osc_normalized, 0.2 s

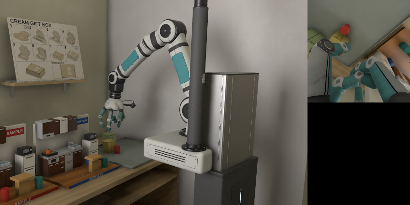R 566 31 174, 9 3 -100, 6 100 4, 70, tips 0 -39 147, -13 4 121, 26 36 146, -27 37 147, 20 7 93. Base. Camera -687 1110 534, 66 -74 -14, -74 -67 3

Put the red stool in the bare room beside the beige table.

[0.055, -0.154, -0.212, -0.019, -0.021, 0.299, 0.12, 0.000, 0.000, 0.000, 0.000, 0.000, 0.000, 0.000, 0.000, 0.000, 0.000, 0.000, 0.000, 0.000, 0.000, 0.000, 0.000, 0.000, 0.000]
